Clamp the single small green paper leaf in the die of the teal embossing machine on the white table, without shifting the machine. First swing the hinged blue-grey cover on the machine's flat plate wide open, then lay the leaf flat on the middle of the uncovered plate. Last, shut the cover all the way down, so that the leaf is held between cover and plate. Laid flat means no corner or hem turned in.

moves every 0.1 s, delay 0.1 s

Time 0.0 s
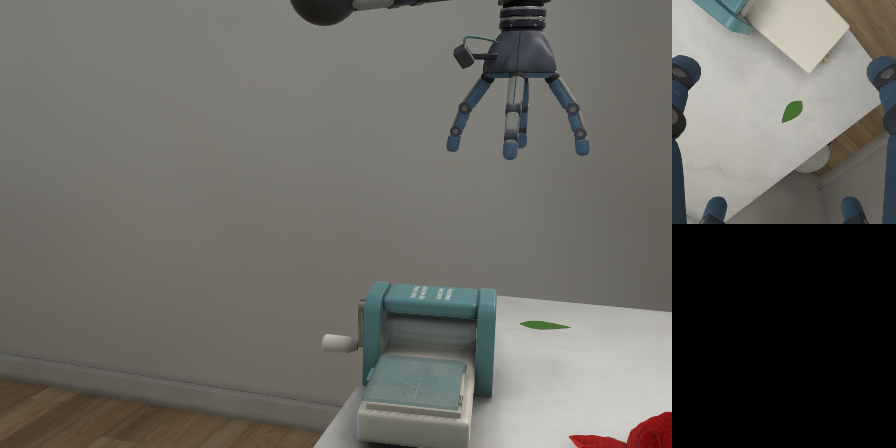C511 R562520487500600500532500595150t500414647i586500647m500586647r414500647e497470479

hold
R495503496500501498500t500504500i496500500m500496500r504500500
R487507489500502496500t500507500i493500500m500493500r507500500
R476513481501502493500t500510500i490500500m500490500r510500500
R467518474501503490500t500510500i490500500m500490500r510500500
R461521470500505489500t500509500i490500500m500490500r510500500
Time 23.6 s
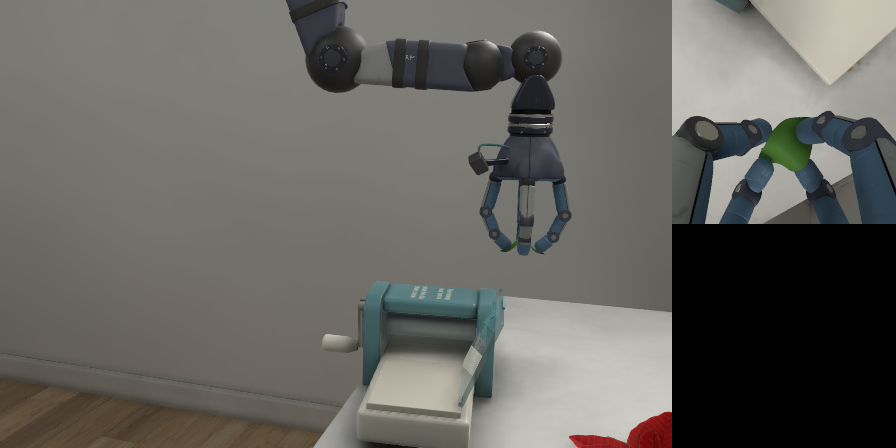C511 R567554487500600500523500597031t500476647i524500646m500523647r477500647e502491500

B495491500
B495491500
B496492500
B496492500
B496493500
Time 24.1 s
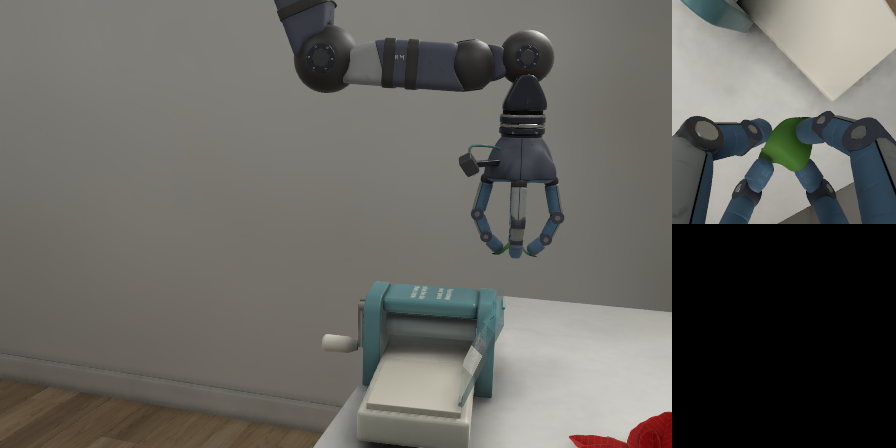C511 R563554483500600500523500597031t500476647i524500646m500523647r477500647e498491496

B497494500
B498495500
B498496500
hold
B499499500
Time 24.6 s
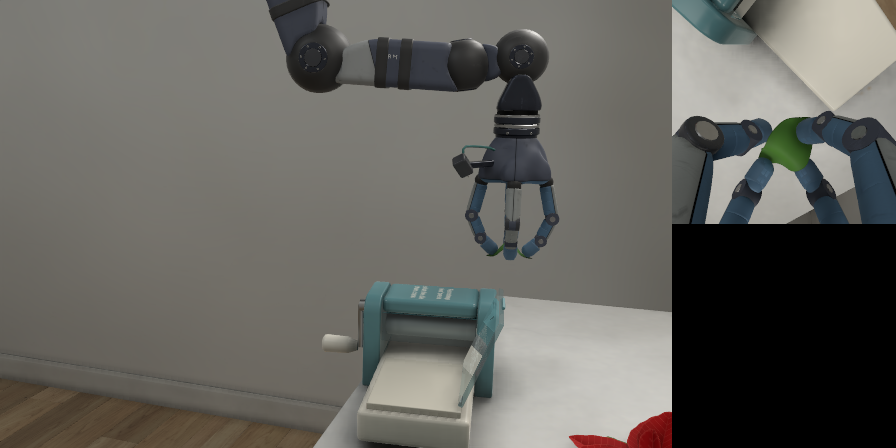C511 R561554481500600500523500597031t500476647i524500646m500523647r477500647e495491494

B497494500
B493486500
B492483500
B495490500
hold
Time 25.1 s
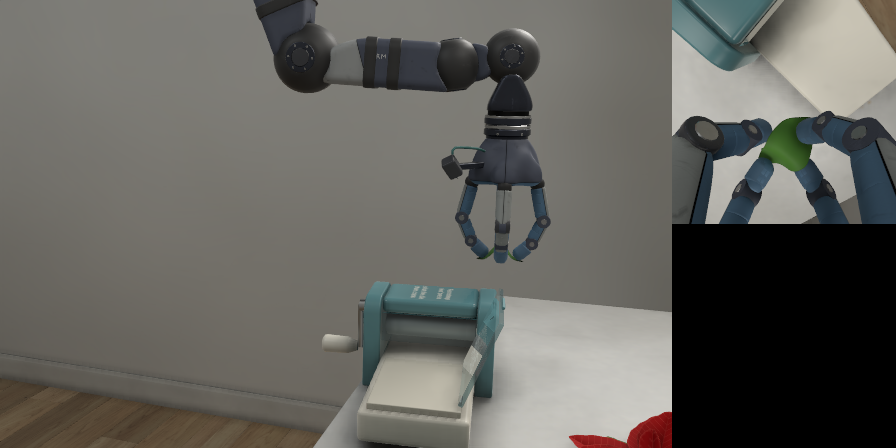C511 R556554477500600500523500597031t500476647i524500646m500523647r477500647e491491490

hold
hold
hold
R494495491500504500500
R487490481500508500500
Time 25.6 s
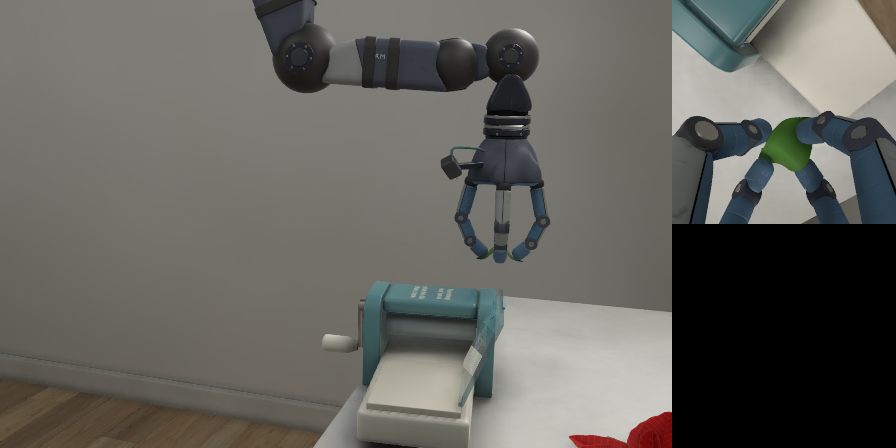C511 R556554477500600500524500597031t500476647i524500646m500523647r477500647e491491490

R480488469500513500500
R476486462500516500500
R474488459500517501500
R474492460500517501500
R475497461499517501500
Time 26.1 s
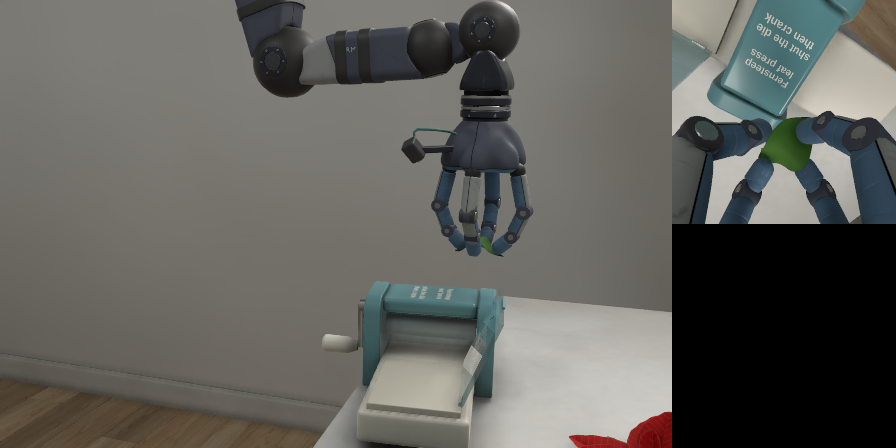C511 R545547458500600501549499587031t500476647i524500646m500523647r477500647e485492486

R476501463499516501500
R476507462499516500500
R475514461499516500500
R475519462500516501500
R478522464500515500500
